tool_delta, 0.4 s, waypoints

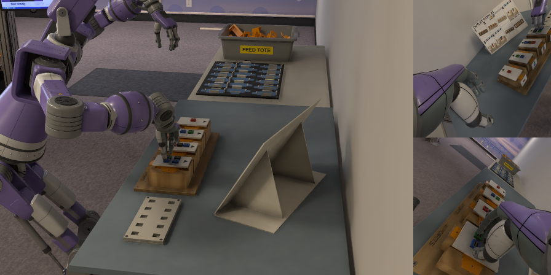R -130 733 1603, 1 100 3, 17 -3 98, 28, tips 15 25 124, 24 67 125, 6 68 125, -10 40 65. L -165 526 2179, 0 100 0, -81 0 59, 48, tips 15 -15 125, 24 -78 125, 6 -79 125, -10 -40 67. Base. Camera 843, 0 39 92, 100 0 0

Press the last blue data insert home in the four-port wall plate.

R500518507504501501499t500501500i500499500m500499500r500500500 L500500500500500500501t500500500i500500500r500500500 B500500500
